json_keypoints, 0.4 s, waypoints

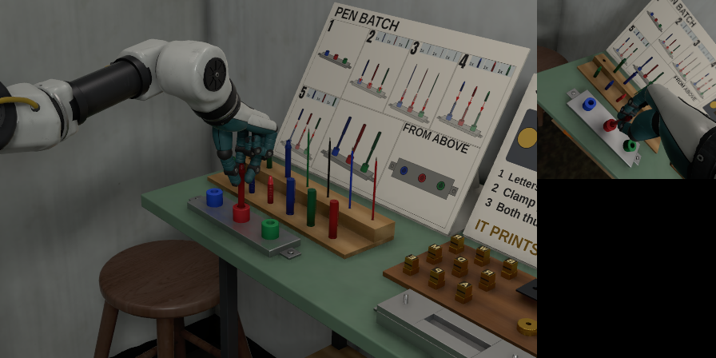R 468 -411 88, 5 0 -100, 100 -2 5, 1, tips 16 37 124, 24 52 126, 6 55 126, -10 43 56, -22 42 51. Base. Camera -444 -1088 579, 75 52 -40, 57 -82 0
{"arm": {"points": [461.2, -410.4, 207.5, 456.8, -410.5, 87.1, 478.2, -410.8, 88.2], "thumb": [15.9, 37.1, 124.2], "index": [23.9, 52.4, 126.0], "middle": [5.9, 54.8, 125.6], "ring": [-9.9, 42.7, 56.0], "little": [-22.1, 41.6, 50.8]}, "base": [0.0, 0.0, 0.000]}

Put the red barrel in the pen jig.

{"arm": {"points": [455.3, -414.0, 240.6, 440.8, -413.8, 119.6, 482.5, -414.5, 121.8], "thumb": [14.7, 29.2, 124.1], "index": [23.9, 64.4, 125.1], "middle": [5.9, 65.2, 124.4], "ring": [-9.9, 40.4, 62.3], "little": [-21.2, 39.4, 55.9]}, "base": [0.1, 0.0, 0.000]}
